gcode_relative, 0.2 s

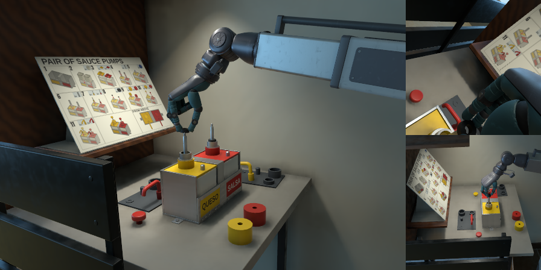R 759 -104 235, 0 -1 -100, 97 25 0, 16, tips 15 30 123, 23 61 122, 6 62 123, -8 29 64, -17 31 57. Base. Camera 385 603 388, 40 -89 -22, -91 -41 -3

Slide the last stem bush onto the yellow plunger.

G91 G1 X0.0 Y0.3 Z-4.7 A0.0 B0.0 C0.0 S1.5
M100 (thumb) -0.3 1.3 -0.8
M100 (index) 0.5 1.0 0.7
